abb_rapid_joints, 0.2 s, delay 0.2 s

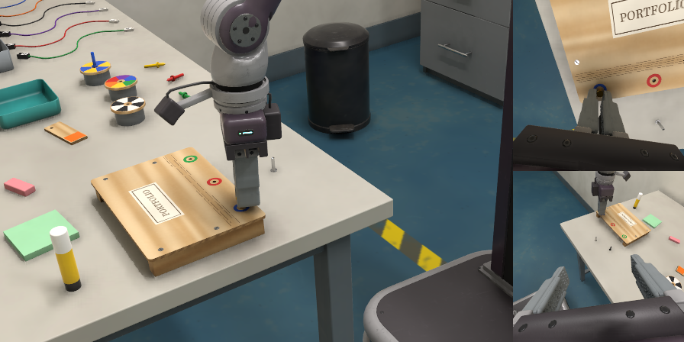R joints 25 39 41 120 -68 -60 140, 354 -131 216, 47 66 -58, 88 -40 26, 94. L joints -2 79 24 38 -1 37 164, 574 172 49, 4 1 -100, -32 -95 -2, 9. Torso joints 873. Camera 867 920 543, -33 -80 -50, -90 43 -9
T_ROB_R: MoveAbsJ [25.4,38.7,40.7,119.6,-67.6,-59.8,139.6], vmax, fine, tool0;
T_ROB_R: g_MoveTo 94.0;
T_ROB_L: MoveAbsJ [-2.1,78.6,23.7,38.0,-1.2,37.0,164.5], vmax, fine, tool0;
T_ROB_L: g_MoveTo 9.3;
Set_torso [872.8];

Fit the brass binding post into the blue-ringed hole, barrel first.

T_ROB_L: MoveAbsJ [-2.1,80.5,22.9,36.8,-1.2,37.1,164.4], vmax, fine, tool0;
T_ROB_L: g_MoveTo 8.5;
